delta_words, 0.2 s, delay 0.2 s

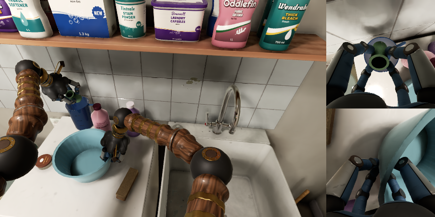R -254 800 542, -34 94 -4, -73 -24 63, 10, tips 0 -15 178, 14 0 178, 1 14 178, -14 -1 178. L -483 610 802, 15 83 54, 87 -37 33, 43, tips 0 28 179, 33 -1 179, 0 -34 178, -30 0 179. Camera 1740, 1 66 75, 100 -1 0

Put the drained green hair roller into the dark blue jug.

R right 3 up 10 open 42t500480502i521500501m498521501r478501501 L right 2 down 15 away 5 tipnear 4 tipleft 1 close 15t499491496i490499496m501515493r509499496
